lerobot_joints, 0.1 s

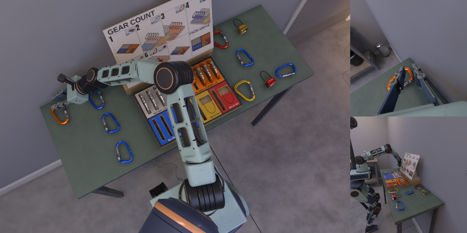R joints 17 64 48 88 23 15 -90, 650 340 54, 29 74 -61, 93 -37 0, 24. Torso joints 355. Base. Camera 30 93 1143, 28 -15 -95, -47 -88 0
{"j1.pos": 16.8, "j2.pos": 64.3, "j3.pos": 47.8, "j4.pos": 87.9, "j5.pos": 23.3, "j6.pos": 15.4, "j7.pos": -90.3, "grip.pos": 17, "t1.pos": 354.8, "forward.pos": 0.0, "left.pos": 0.0, "turn_left.pos": 0.0}

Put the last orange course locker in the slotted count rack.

{"j1.pos": 17.1, "j2.pos": 65.7, "j3.pos": 48.3, "j4.pos": 87.0, "j5.pos": 22.9, "j6.pos": 15.7, "j7.pos": -91.3, "grip.pos": 17, "t1.pos": 354.7, "forward.pos": 0.0, "left.pos": 0.1, "turn_left.pos": 0.0}
